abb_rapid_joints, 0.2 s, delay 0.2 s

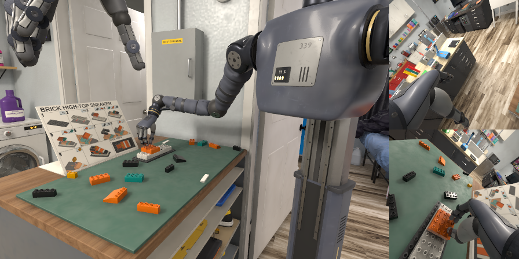R joints -24 43 56 75 80 -86 -75, 267 -649 78, 1 0 -100, 90 44 1, 17, tips 15 31 124, 23 63 125, 6 63 125, -10 40 66, -21 39 60. L joints 88 21 -65 91 54 -98 60, 606 53 398, 0 0 -100, -100 0 0, 96, tips 15 12 123, 21 -106 124, 4 -106 125, -13 -107 122, -28 -104 102. Torso joints 828. Base. Camera 651 352 371, -54 -82 -21, -84 54 2
T_ROB_R: MoveAbsJ [-23.9,43.3,55.6,75.0,80.0,-86.1,-74.8], vmax, fine, tool0;
T_ROB_R: g_MoveTo 16.6;
T_ROB_R: Set_thumb [14.7,31.0,124.1];
T_ROB_R: Set_index [23.3,62.6,125.2];
T_ROB_R: Set_middle [6.2,62.7,125.5];
T_ROB_R: Set_ring [-10.0,40.2,65.9];
T_ROB_R: Set_little [-20.9,39.2,59.7];
T_ROB_L: MoveAbsJ [88.2,21.1,-65.3,91.3,54.1,-97.7,59.8], vmax, fine, tool0;
T_ROB_L: g_MoveTo 96.0;
T_ROB_L: Set_thumb [15.1,12.0,123.1];
T_ROB_L: Set_index [21.1,-105.7,124.2];
T_ROB_L: Set_middle [4.0,-106.2,125.3];
T_ROB_L: Set_ring [-12.5,-106.9,121.5];
T_ROB_L: Set_little [-28.1,-104.4,102.2];
Set_torso [828.0];
Set_base [0.0,0.0,0.0];

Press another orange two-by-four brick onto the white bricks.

T_ROB_R: MoveAbsJ [-21.8,42.8,52.9,70.3,79.3,-83.9,-78.4], vmax, fine, tool0;
T_ROB_R: g_MoveTo 16.9;
T_ROB_R: Set_thumb [14.7,30.9,124.2];
T_ROB_R: Set_index [23.3,62.8,125.3];
T_ROB_R: Set_middle [6.2,62.4,125.6];
T_ROB_R: Set_ring [-10.1,40.4,65.1];
T_ROB_R: Set_little [-21.0,39.3,59.4];
T_ROB_L: MoveAbsJ [88.4,20.4,-65.6,90.5,53.9,-97.7,59.7], vmax, fine, tool0;
Set_base [-0.2,0.0,0.0];
